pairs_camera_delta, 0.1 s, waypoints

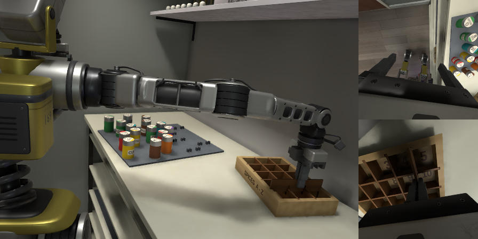R 362 190 831, -10 96 28, 18 29 -94, 4. L -474 -163 1029, -10 96 27, 99 6 16, 110. Base. Camera 444, 10 -96 -27

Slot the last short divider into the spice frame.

R: position x=-2 y=+20 z=+6 rotation rx=-0.4 ry=+0.4 rz=-0.2 grip=-4 | L: position x=+0 y=+0 z=+0 | base forward=+0 left=+0 turn_left=+0.1
